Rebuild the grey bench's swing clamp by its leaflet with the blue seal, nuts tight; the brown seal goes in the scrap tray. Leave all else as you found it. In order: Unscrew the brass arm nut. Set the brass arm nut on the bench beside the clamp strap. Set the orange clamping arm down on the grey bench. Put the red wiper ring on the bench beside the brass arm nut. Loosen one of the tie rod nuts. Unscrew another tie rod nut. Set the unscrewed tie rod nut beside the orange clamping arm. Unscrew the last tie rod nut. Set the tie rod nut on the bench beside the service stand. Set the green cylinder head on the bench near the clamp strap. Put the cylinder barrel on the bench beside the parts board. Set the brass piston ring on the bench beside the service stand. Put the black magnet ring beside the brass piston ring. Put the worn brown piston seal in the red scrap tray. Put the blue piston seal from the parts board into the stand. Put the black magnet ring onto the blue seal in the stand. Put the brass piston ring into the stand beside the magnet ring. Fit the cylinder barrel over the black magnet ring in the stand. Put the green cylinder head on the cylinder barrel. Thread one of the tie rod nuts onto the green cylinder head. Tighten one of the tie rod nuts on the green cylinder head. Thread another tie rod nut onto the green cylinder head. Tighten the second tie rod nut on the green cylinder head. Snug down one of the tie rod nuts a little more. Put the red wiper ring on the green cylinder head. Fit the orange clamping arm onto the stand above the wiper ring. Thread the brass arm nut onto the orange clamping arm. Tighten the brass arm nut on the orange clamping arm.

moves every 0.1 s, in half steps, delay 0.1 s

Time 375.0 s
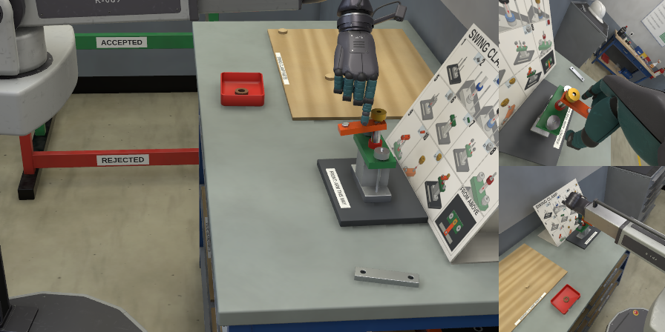C530 R551655577500600500500500400041t515508622i517591622m506536587r492531579l482533570e523607604

Ri499497500
hold
hold
R508500499
R518498497
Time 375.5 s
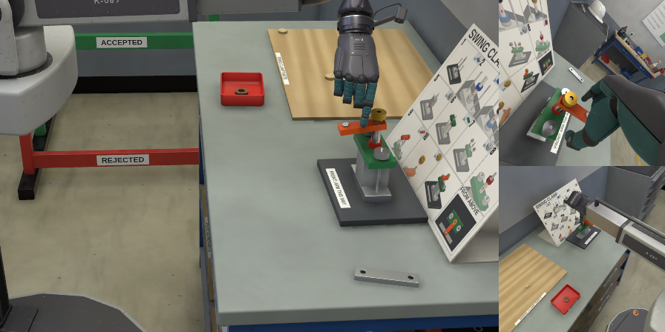C530 R551655575500600500500500400039t515508622i515587622m506536587r492531579l482533570e523606602

R524498497500498500500
R525498498500496500500
R525498498
R520498498
R511498499
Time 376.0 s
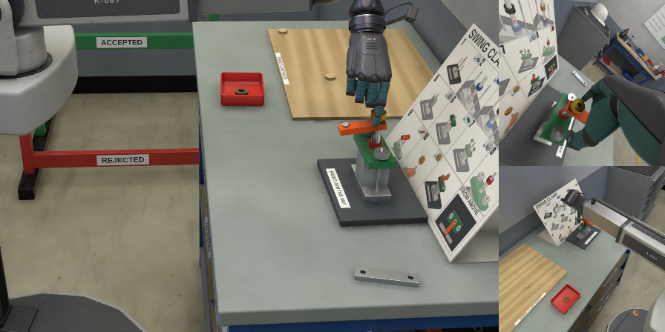C530 R557655575500600500501500400039t515508622i515587622m506536587r492531579l482533570e528606602

R504500498
hold
hold
R500500513
R499500526500498500500
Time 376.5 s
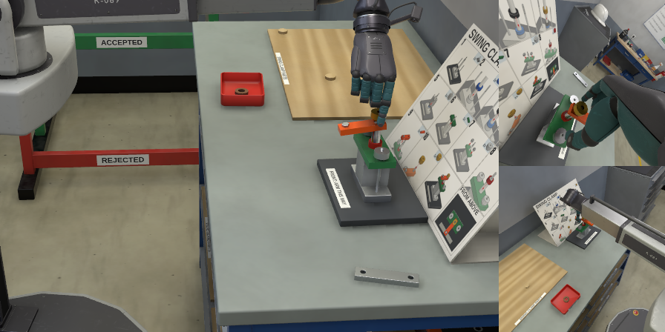C530 R558654576500600500501500400039t515508622i515587622m506536587r492531579l482533570e529606603

R492500519
R484500510
R481500513i500494501
R484500518i500493501
R495500522i500491502
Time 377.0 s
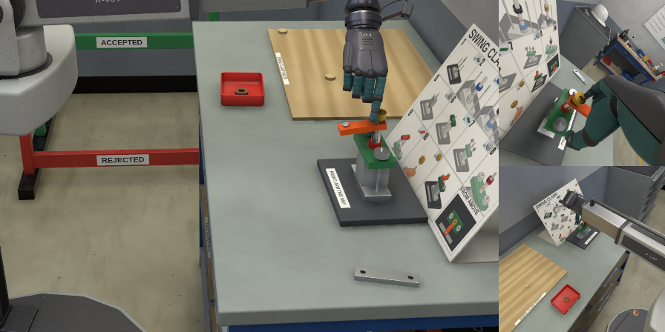C530 R554654580500600500502500400042t515508622i514592621m506536587r492531579l482533570e525606607

R503500521i501490502
R513500519i502490502
R522502514i503490502
R528502508i503494501
R534502500i504498501
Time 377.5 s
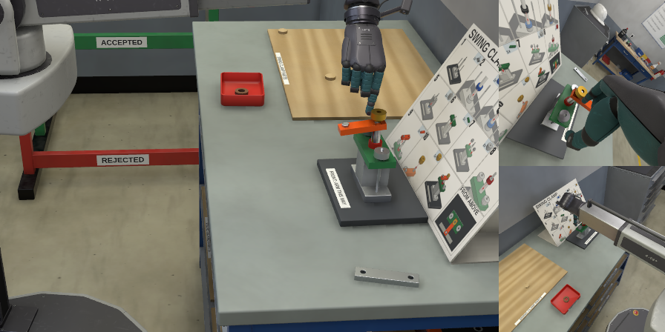C530 R556654585500600500501500400036t515508622i514581623m506536587r492531579l482533570e527606610

R531502492i502504500
R524500484i500506500
R518500476i500508499
R511500472i499508499
R498500475i499506499
